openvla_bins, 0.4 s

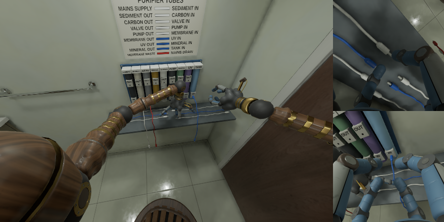R 319 -108 721, -28 -36 89, 46 77 45, 40, tips 0 -30 179, 30 0 179, 0 30 179, -30 0 179. L 93 32 960, 0 72 70, 14 69 -71, 25, tips 0 22 179, 146 0 157, 0 -22 178, -146 0 157. Base. Head 15 44. Camera 1586, 0 -72 -70

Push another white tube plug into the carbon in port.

128 128 128 128 128 128 53 128 128 128 128 128 128 128 128 128 128 128 128 133 146 146 128 126 127 32 128 128 128 128 128 128 128 128 128 128 128 128 128 128 128 128 128
